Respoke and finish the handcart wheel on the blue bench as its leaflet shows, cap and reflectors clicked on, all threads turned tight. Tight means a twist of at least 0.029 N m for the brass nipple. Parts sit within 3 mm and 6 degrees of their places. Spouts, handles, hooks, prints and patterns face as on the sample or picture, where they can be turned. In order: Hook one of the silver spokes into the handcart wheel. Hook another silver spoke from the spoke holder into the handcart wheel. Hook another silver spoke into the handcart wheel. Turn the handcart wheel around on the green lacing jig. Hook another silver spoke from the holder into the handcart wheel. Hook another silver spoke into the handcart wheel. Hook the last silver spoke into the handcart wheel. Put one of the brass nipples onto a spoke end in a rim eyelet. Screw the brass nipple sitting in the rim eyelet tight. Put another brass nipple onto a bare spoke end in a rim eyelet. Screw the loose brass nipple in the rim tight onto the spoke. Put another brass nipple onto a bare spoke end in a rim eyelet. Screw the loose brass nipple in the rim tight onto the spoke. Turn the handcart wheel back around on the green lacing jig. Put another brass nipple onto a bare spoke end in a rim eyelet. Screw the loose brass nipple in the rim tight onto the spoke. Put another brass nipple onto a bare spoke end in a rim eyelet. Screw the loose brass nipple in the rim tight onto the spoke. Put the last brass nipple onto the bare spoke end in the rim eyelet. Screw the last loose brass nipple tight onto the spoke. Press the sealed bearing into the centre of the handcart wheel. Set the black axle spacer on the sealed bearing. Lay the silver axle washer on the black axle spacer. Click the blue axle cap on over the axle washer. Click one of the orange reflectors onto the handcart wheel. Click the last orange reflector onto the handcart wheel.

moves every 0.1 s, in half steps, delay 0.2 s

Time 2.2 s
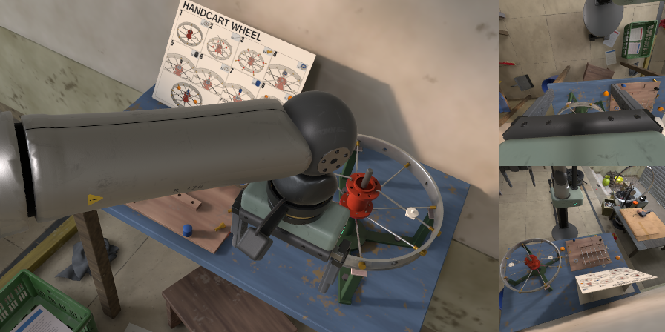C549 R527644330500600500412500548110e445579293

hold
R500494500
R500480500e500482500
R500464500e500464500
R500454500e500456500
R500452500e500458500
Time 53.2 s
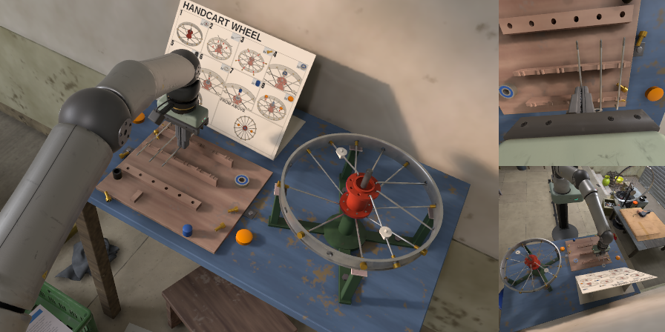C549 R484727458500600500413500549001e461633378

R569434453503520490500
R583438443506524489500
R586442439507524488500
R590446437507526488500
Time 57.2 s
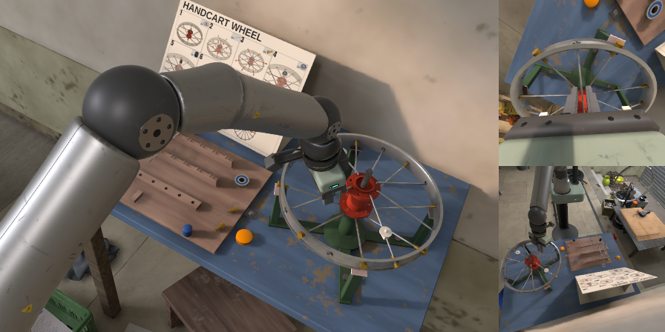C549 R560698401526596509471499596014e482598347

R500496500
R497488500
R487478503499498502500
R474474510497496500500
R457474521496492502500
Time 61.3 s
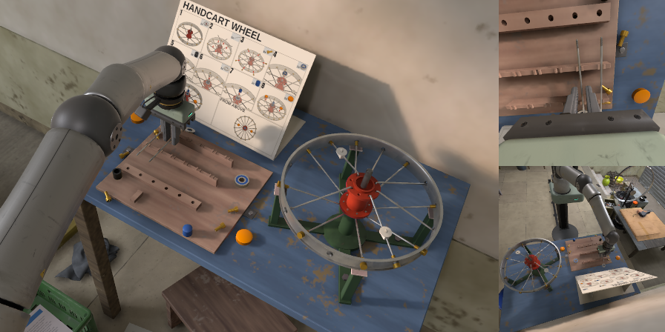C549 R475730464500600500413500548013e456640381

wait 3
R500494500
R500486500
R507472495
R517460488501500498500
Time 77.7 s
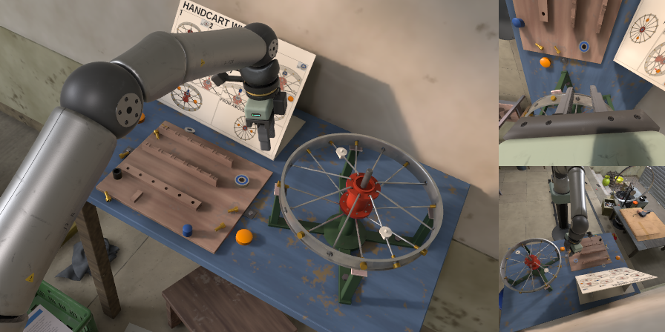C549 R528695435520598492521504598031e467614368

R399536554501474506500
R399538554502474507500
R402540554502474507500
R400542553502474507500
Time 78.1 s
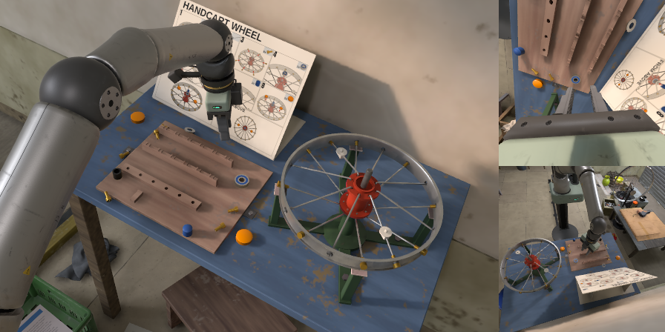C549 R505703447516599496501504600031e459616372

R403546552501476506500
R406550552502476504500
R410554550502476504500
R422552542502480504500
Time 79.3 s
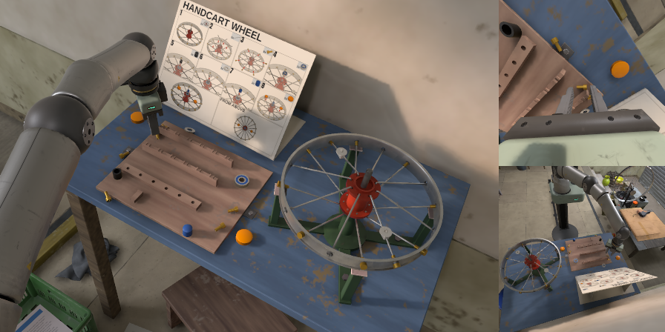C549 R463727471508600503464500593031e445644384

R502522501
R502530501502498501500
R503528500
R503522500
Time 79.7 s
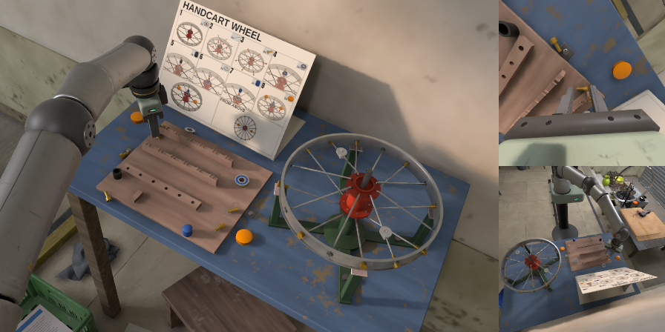C549 R464730471508600503464501593031e445646384

R502516501
hold
hold
R500502500500500500490
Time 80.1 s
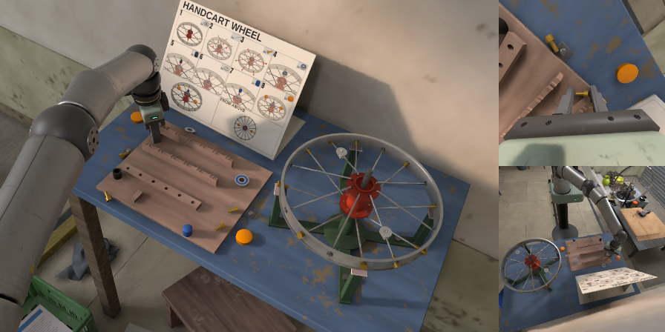C549 R464735471508600503463500593031e446649384

hold
hold
hold
hold
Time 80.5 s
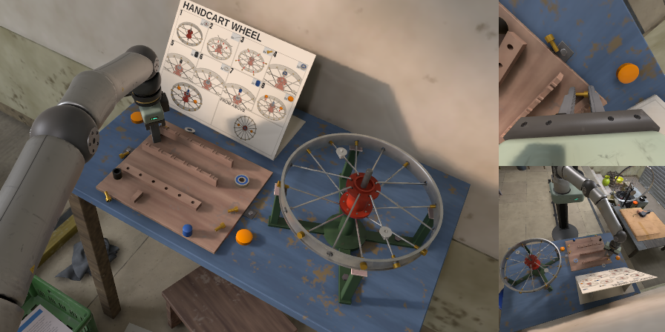C549 R464735471508600503463500593024e446649384

hold
R499500502500498500500
R500498500500494500500
R500496497500480500500
R501496496500464500500
R499498494500454500500
R498500493500450500500
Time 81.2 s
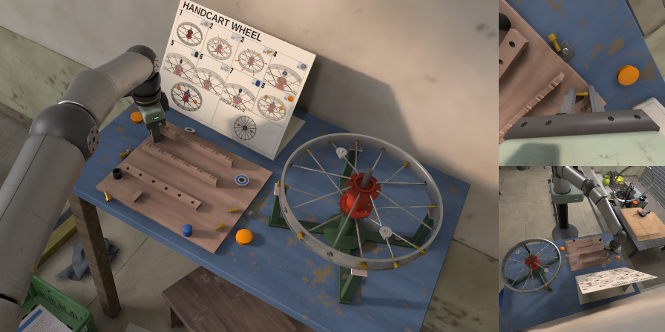C549 R464735471507600504457500590024e446648384

R498498493500448500500
R499500492500448500500
R499498492500448500500
R499500492500448500500
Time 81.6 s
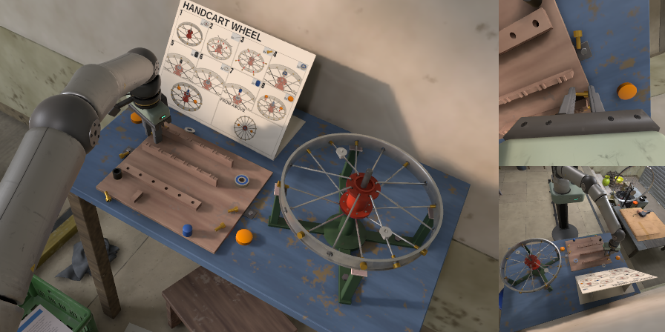C549 R464734470506600506427500568024e448642383

R498500493502452501500
R498502493500458500500
R498502496500472500500
R498504499500488500500
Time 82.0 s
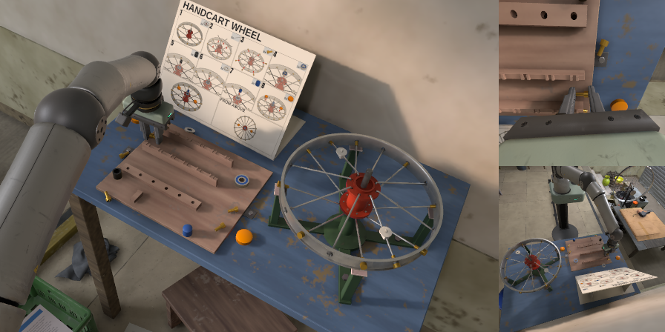C549 R463734468503600508406500535024e451637382

R501502498500496500500
R500500500
hold
hold
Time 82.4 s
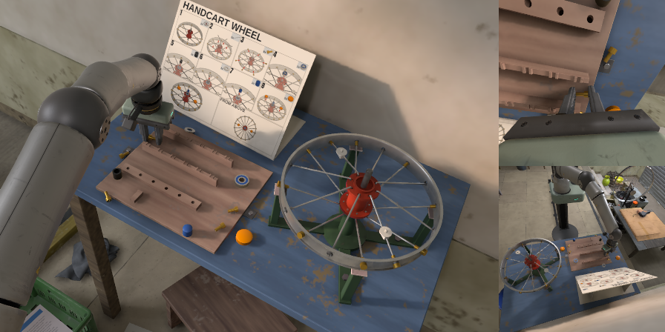C549 R463735467502600509402500521024e452637381

R500500500500500500510
hold
hold
hold
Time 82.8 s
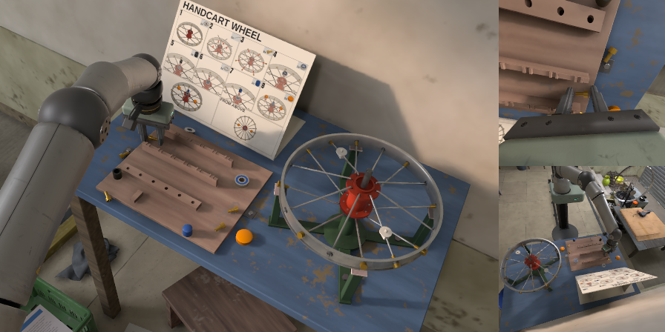C549 R463735467502600509402500521034e452637381

hold
hold
R500494500
R500486500500502500500
R499480502500514500500
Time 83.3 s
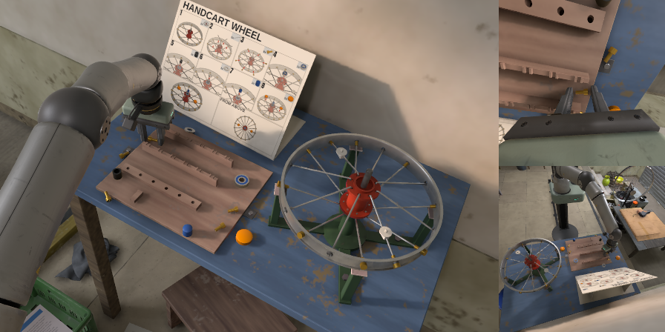C549 R463735467502600509402500521034e452637381

R499480502499530502488
R496488502497552503500
R496496502496572505500
R495500503496582505500
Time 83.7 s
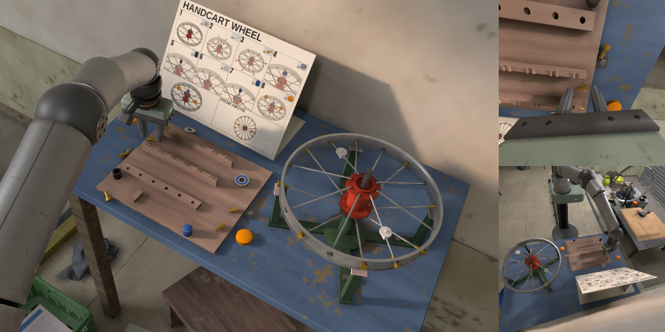C549 R463731467502600508405499532022e451635381

R495500503497584503500
R495500503497584503500
R493500502496582505500
R495500503496582505500
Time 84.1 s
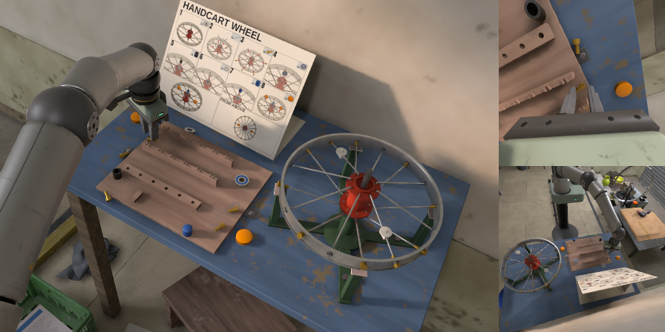C549 R462730468503600504440498580022e447638382

R495500503497582503500
R495500503497566503500
R496498502499546502500
R499500502499526502500
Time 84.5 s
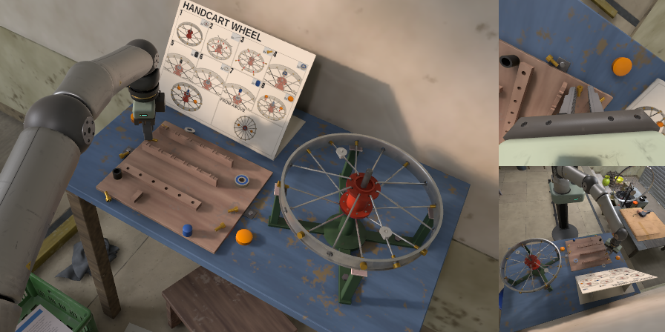C549 R460731469501600501499499600022e445644384

hold
hold
hold
R500504497501498498500
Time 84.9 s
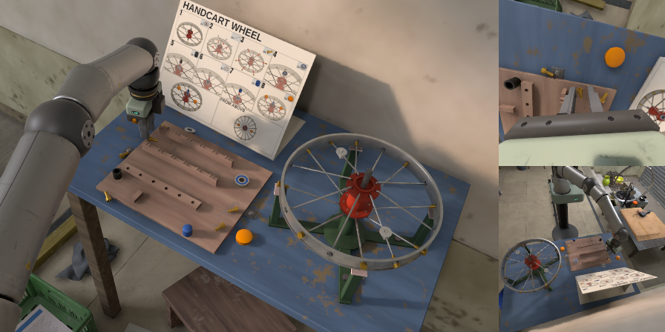C549 R460730469500600500522500598022e444646384

R500510497501494498500
R498514496500492500500
R498520496500490500500
R498516496500492500500
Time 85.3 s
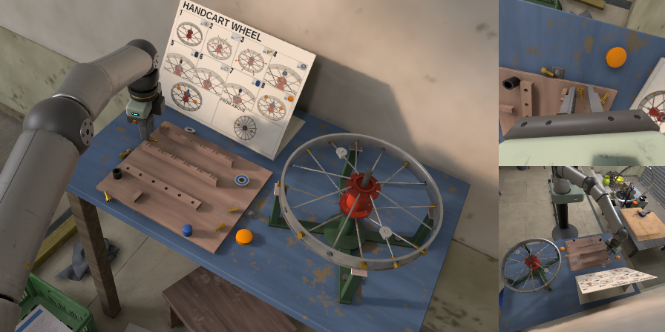C549 R460731469500600500520500598022e444645384

R498512496500494500500
hold
hold
hold
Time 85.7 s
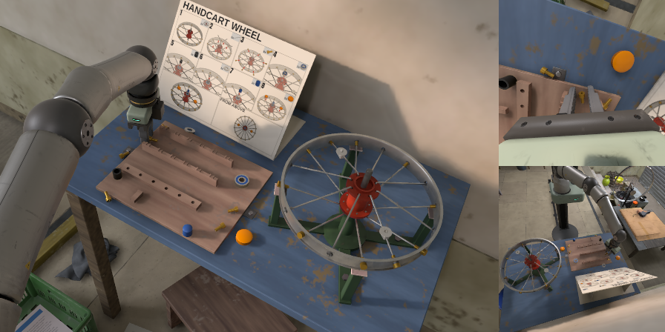C549 R459735468500600500514500599022e444646384

R502500501500500500478
hold
hold
hold
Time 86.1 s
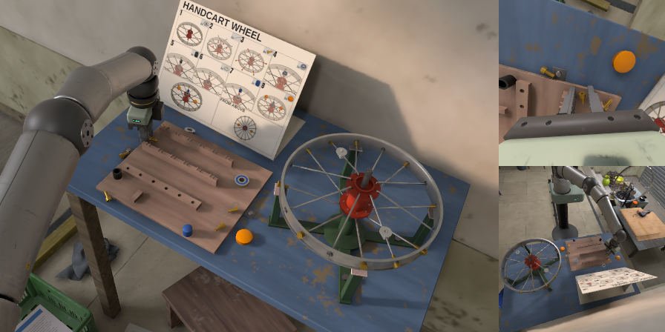C549 R459735468500600500513500599013e444646384

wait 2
R500494500
R501486498
R505474497
R514462493500502497500
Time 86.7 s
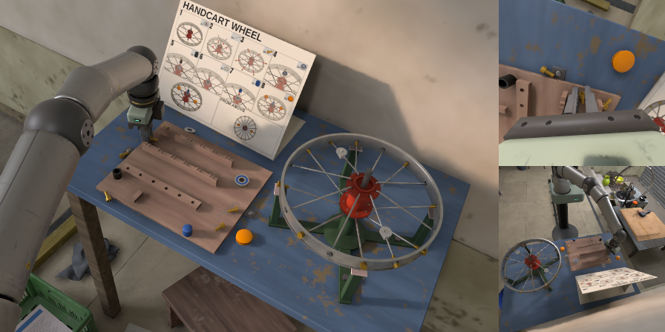C549 R460734468500600500513500599011e444646384

R531454484498506493500
R552450475495508491500
R579456464493512486500
R599464455493516484500
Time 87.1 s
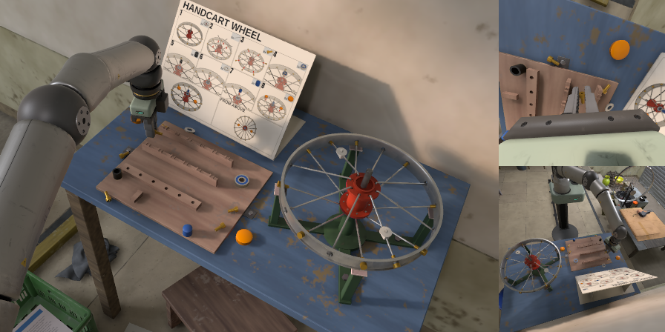C549 R465725465504600499516500599011e444638383

R609470449492516481500
R611478446494516479500
R614482446494516479500
R614484446494516479500
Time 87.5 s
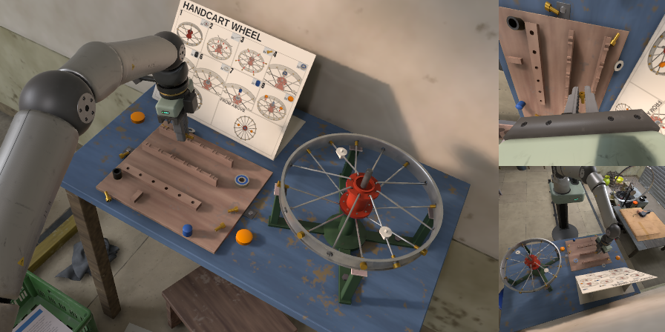C549 R486718455516598493528503596011e448629380

R613486448494516479500
R613484448495516481500
R610478448496512483500
R603476450497510485500
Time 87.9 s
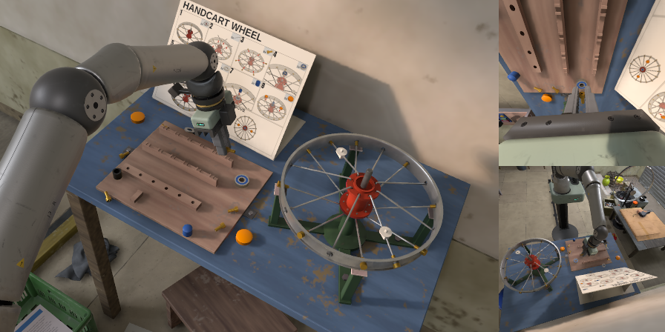C549 R512714442529594485540502592011e453625378

R584478460499508489500
R564480470498504493500
R539484480498502496500
R522488489
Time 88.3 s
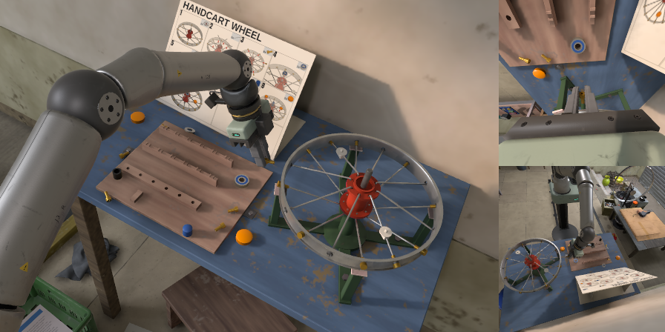C549 R532709432537591481546500589011e460624375

R508494496
hold
hold
hold
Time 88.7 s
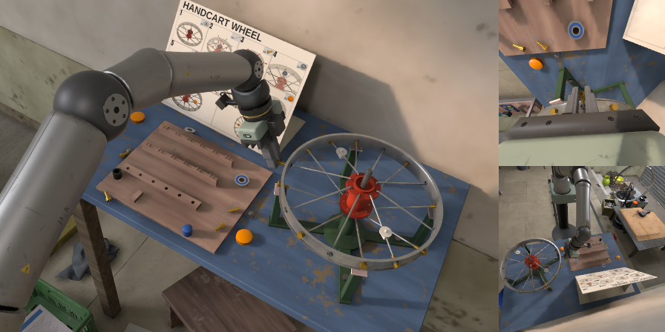C549 R537707430538590480547500588011e462623374

hold
R500500500
R503498500
R504498498
R504498498
R504498498
R503496500
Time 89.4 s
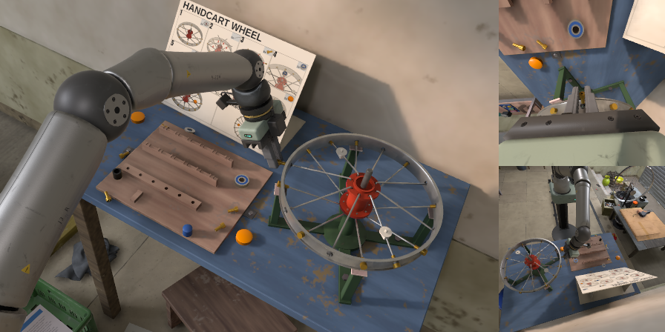C549 R537707429538590480547500588011e462623374

R503496500
R501496498
R503498497
hold
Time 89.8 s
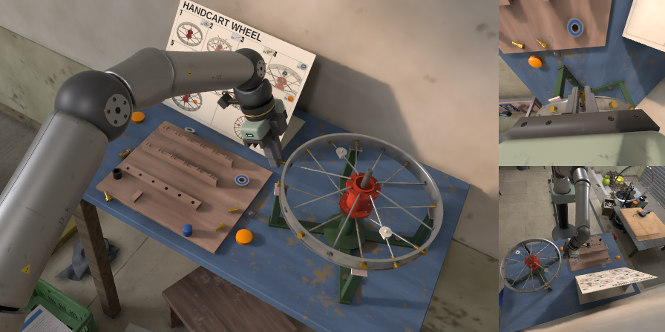C549 R538706429538590480547500588011e463623374

R504498498
R504498498
R504498498
R507498498
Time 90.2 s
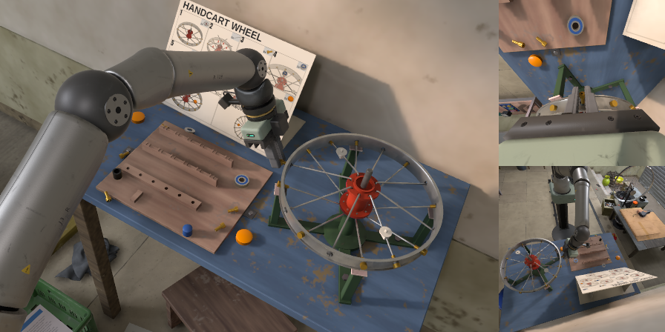C549 R538706429538590480547500588011e463622374

R508498496
R508498496
R508498496
R509498495
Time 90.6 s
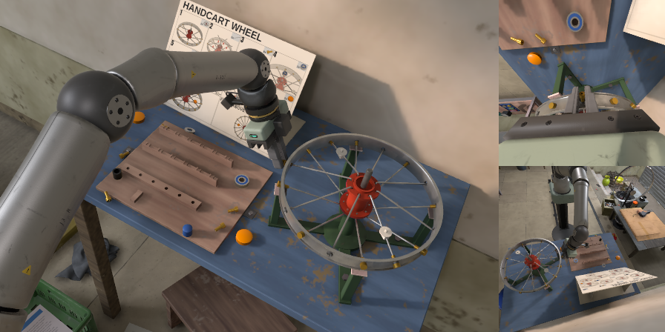C549 R540705428538590480547500588011e464622373

R508498496
hold
hold
R503500500500500500510
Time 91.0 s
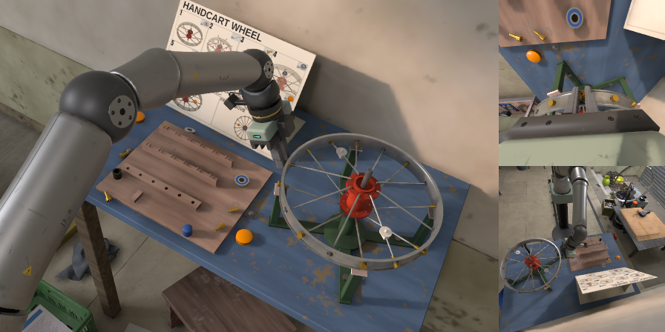C549 R541705427537591480547500588011e465622373

R503500500500500500509
hold
hold
hold
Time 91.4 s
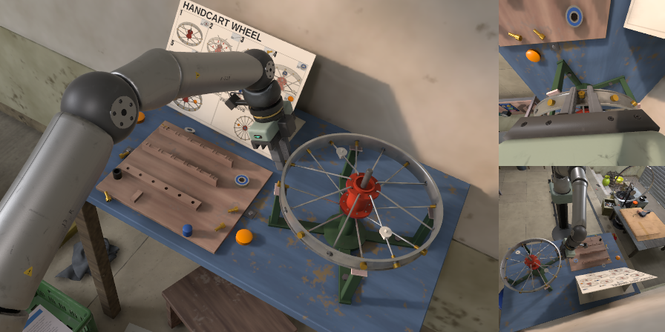C549 R541705427537591480547500588020e465622373

hold
R493498502
R486496507497496500500
R477492512488482498500
R473490514480466499500
R471490513467450499500
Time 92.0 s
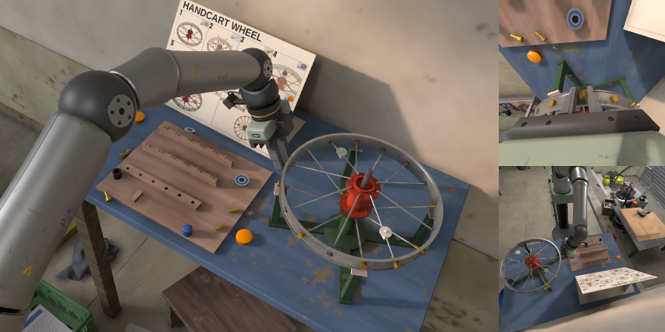C549 R540704428538591480546501589020e464622373

R474490513456434500500
R481494510446426502500
R491496505439422505500
R495500503435422506500
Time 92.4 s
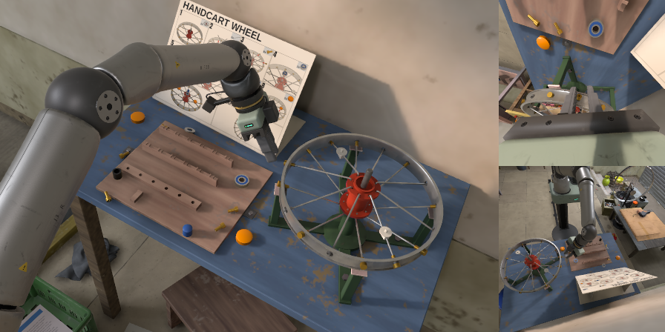C549 R534702431546585475510523597020e459623375

R495500503431424508500
R497500500427428510500
R500502500426430512500
R500500500423434515500
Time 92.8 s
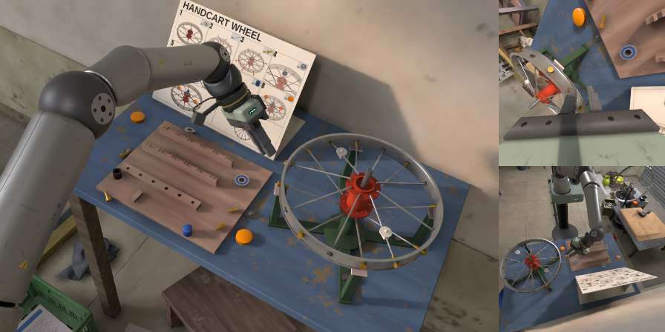C549 R532702432559573467457564564020e456627378

R500502500420438515500
R503502500419442517500
R503500497417446520500
R504500498414448520500
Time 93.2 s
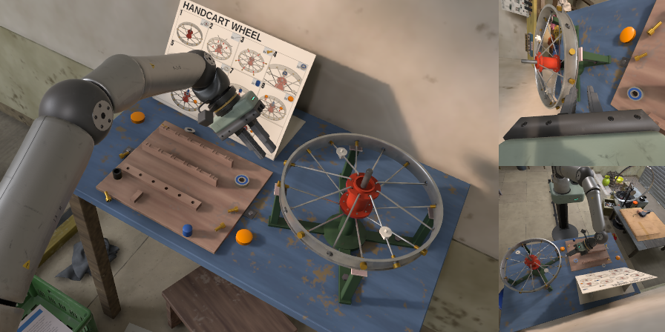C549 R532702432571559461433574492020e454632380

R504502498411452520500
R503502500410456522500
R504502498408460520500
R505502497407466522500
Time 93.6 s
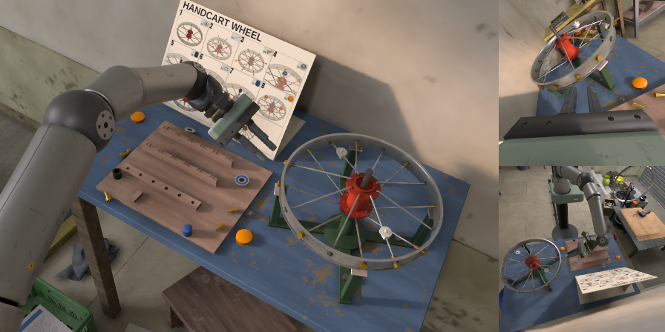C549 R533702432579544457441535428020e454639381

R505502497404470522500
R508502496403474524500
R508502496403478524500
R512502495404484522500
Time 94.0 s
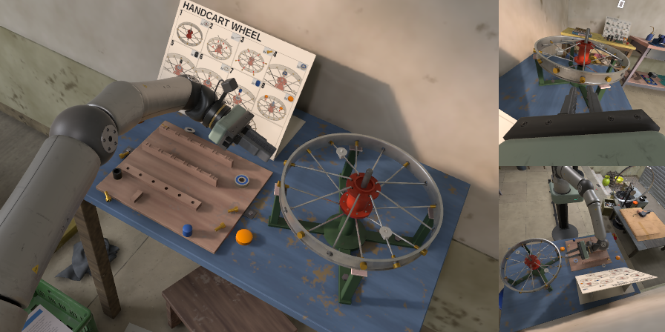C549 R534703431584527453463466414020e454648383

R514500493410488519500
R516502493426492517500
R516500493446496512500
R515500491465498508500
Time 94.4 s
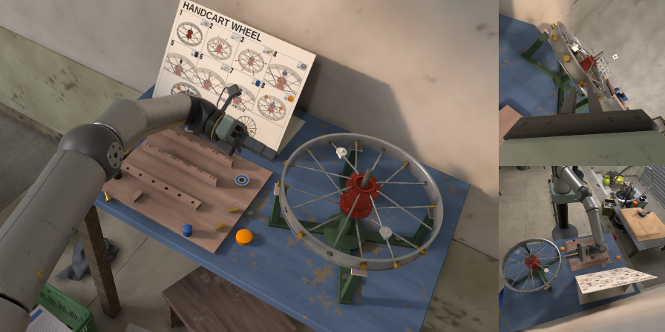C549 R536703430587508452484411457020e454658383

R512502495482498503500
R507500498
hold
hold
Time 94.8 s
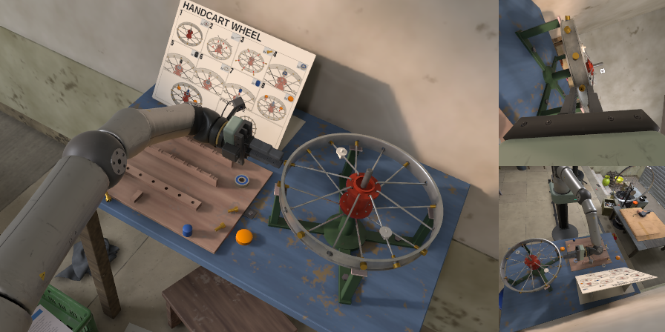C549 R540703428588500453492402484020e456661383

hold
R503500497
R505500497
R507500495
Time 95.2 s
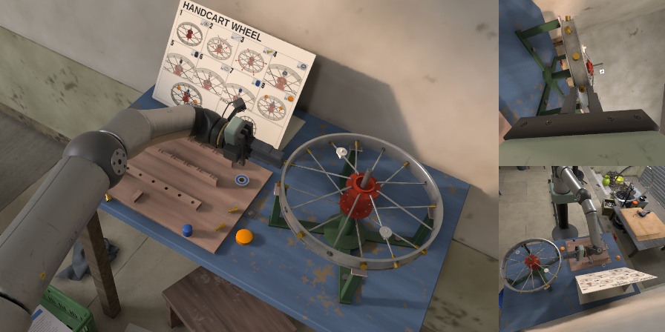C549 R540703428588500453492402485020e456661383

R508500494
R509500495
R507500498
hold
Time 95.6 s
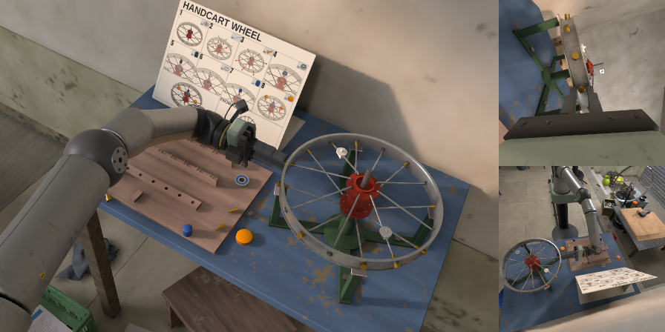C549 R541703427588500453492402484020e456659383

R500500500500500500490
hold
hold
hold
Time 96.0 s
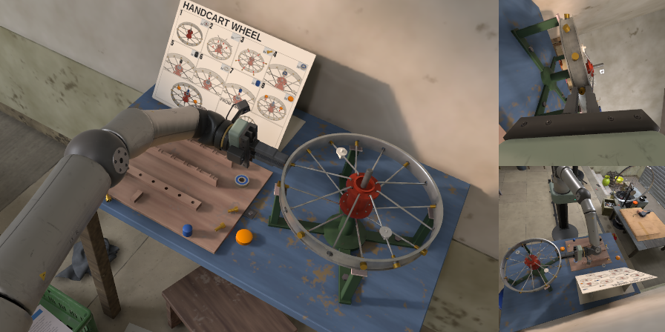C549 R542703427588500453491402485013e457659382

R500500500520500491500
R500500500543500479500
R501502498566500466500
R501502498585500456500
R501502498592500454500e504500501
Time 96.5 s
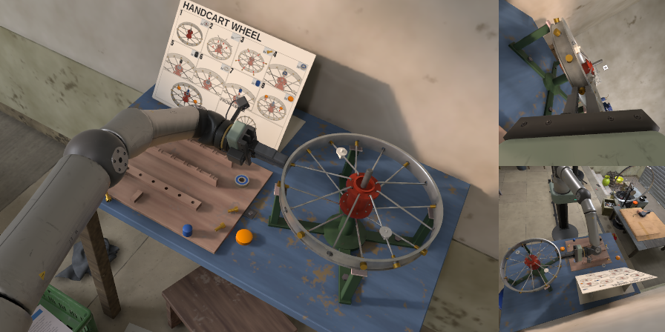C549 R542703427588500453480409463012e456659382

R501502498595500454500
R501502498595502454500
R501502498593502452500
R501500498593500452500
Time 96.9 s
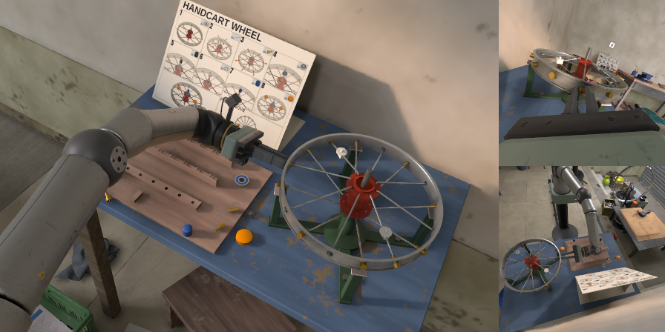C549 R542703427588500453456466417012e456659383

R501500498593500452500
R501500498593500452500
R500502500593502452500
R500500500593502452500
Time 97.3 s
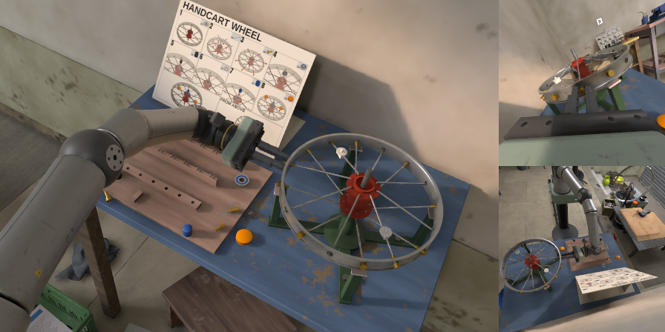C549 R542703427588500453458544421012e454660383

R501500498596500452500
R501500498596500452500
R501500498593502452500
R501500498593502452500
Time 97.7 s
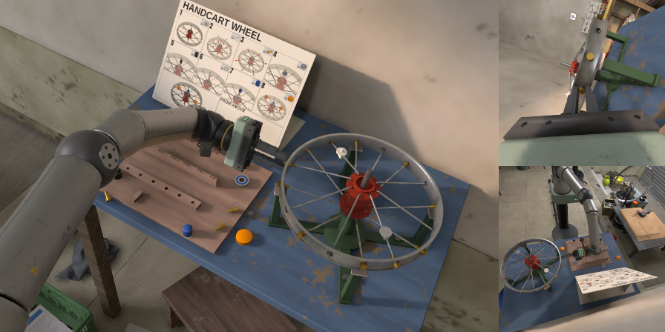C549 R542703427588500453486596474012e453661383

R501500498592500454500
R501500498583500459500
R501502498569500466500
R501502498549500475500
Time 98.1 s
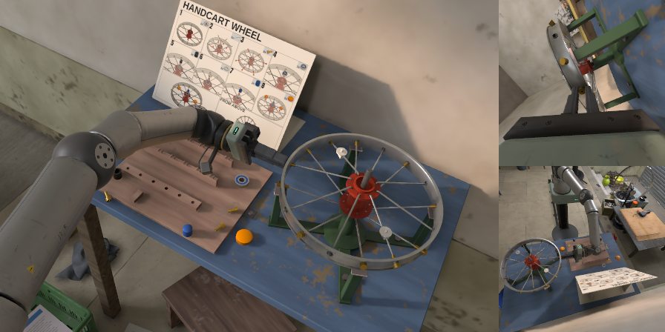C549 R542703427588500453522589541012e451662384

R501500498531500484500
R501500498518500491500
hold
hold
